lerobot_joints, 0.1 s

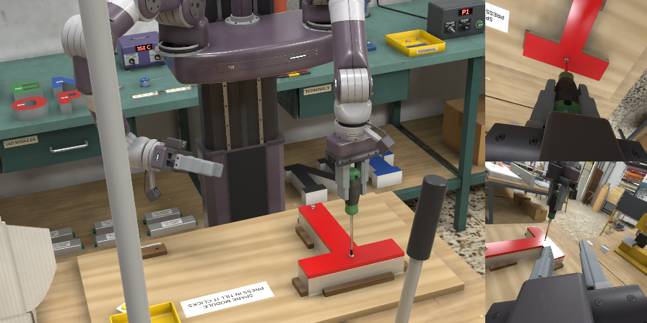R joints 49 71 22 105 -95 -84 -48, 380 -218 1109, 67 74 -7, 66 -55 50, 38. L joints -18 54 21 60 0 43 -153, 546 28 1091, 2 -1 -100, -16 99 -1, 31. Torso joints 962. Base. Camera 1752 -547 1854, -85 25 -46, 30 95 -5
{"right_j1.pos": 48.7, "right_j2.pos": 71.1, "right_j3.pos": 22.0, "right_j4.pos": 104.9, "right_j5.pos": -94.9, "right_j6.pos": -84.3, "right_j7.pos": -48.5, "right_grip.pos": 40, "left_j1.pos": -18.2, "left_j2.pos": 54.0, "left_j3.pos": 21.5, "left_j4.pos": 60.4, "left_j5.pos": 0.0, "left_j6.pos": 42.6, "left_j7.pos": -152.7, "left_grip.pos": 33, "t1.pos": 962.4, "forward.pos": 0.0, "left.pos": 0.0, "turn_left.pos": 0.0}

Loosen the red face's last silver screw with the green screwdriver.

{"right_j1.pos": 48.5, "right_j2.pos": 71.1, "right_j3.pos": 22.0, "right_j4.pos": 104.9, "right_j5.pos": -94.8, "right_j6.pos": -84.3, "right_j7.pos": -48.4, "right_grip.pos": 40, "left_j1.pos": -18.4, "left_j2.pos": 54.4, "left_j3.pos": 21.4, "left_j4.pos": 60.0, "left_j5.pos": -0.3, "left_j6.pos": 42.9, "left_j7.pos": -135.3, "left_grip.pos": 23, "t1.pos": 962.2, "forward.pos": 0.0, "left.pos": 0.0, "turn_left.pos": 0.0}
